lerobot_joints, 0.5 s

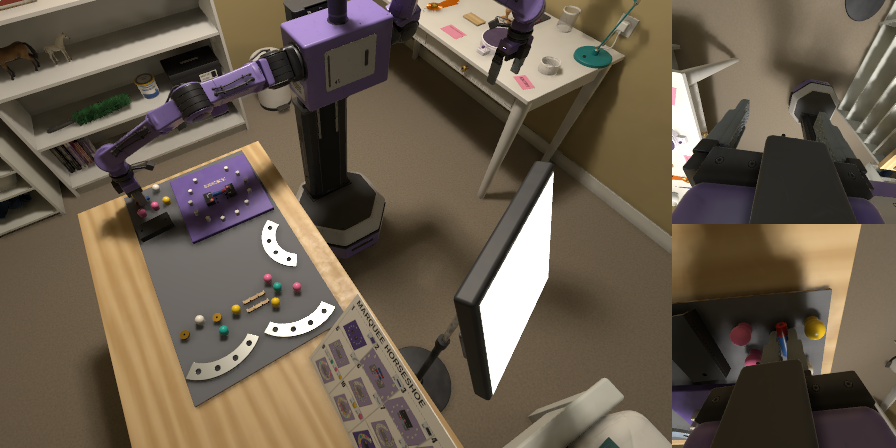R joints 126 70 -76 57 69 -71 -10, 29 -811 28, 0 0 -100, -100 -9 0, 13. L joints 160 -16 -37 105 50 -82 -19, 438 390 307, 0 0 -100, 0 -100 0, 94. Torso joints 737. Base. Camera 1102 -620 1060, -49 27 -83, 52 86 -3
{"right_j1.pos": 126.2, "right_j2.pos": 70.4, "right_j3.pos": -76.3, "right_j4.pos": 56.6, "right_j5.pos": 68.6, "right_j6.pos": -70.7, "right_j7.pos": -9.6, "right_grip.pos": 14, "left_j1.pos": 159.6, "left_j2.pos": -15.8, "left_j3.pos": -36.7, "left_j4.pos": 105.2, "left_j5.pos": 49.6, "left_j6.pos": -81.7, "left_j7.pos": -18.8, "left_grip.pos": 100, "t1.pos": 737.3, "forward.pos": 0.0, "left.pos": 0.0, "turn_left.pos": 0.0}

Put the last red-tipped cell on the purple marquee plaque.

{"right_j1.pos": 128.9, "right_j2.pos": 49.9, "right_j3.pos": -84.7, "right_j4.pos": 81.9, "right_j5.pos": 76.8, "right_j6.pos": -71.5, "right_j7.pos": -15.4, "right_grip.pos": 0, "left_j1.pos": 159.7, "left_j2.pos": -15.8, "left_j3.pos": -36.7, "left_j4.pos": 105.1, "left_j5.pos": 49.6, "left_j6.pos": -81.8, "left_j7.pos": -18.7, "left_grip.pos": 100, "t1.pos": 736.6, "forward.pos": 0.0, "left.pos": 0.0, "turn_left.pos": 0.0}
